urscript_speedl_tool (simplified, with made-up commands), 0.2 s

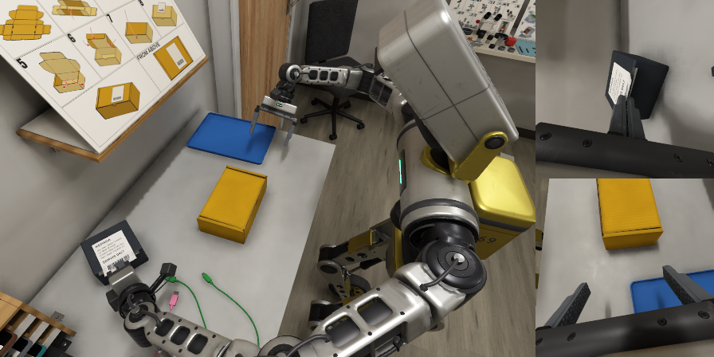R 34 635 737, -28 81 -52, -95 -18 24, 110. L -319 680 296, -58 41 70, 26 91 -32, 0. Base. Camera 770, 3 75 66, 100 -5 0

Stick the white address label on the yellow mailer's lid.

right: speedl(in_tool([0.000, 0.000, 0.000, 0.00, 0.00, 0.00]), a=5)
right: rq_move(0)
left: speedl(in_tool([-0.002, -0.041, -0.033, -0.06, 0.00, -0.01]), a=5)
left: rq_move(255)
set_base([0.000, 0.000, 0.00])
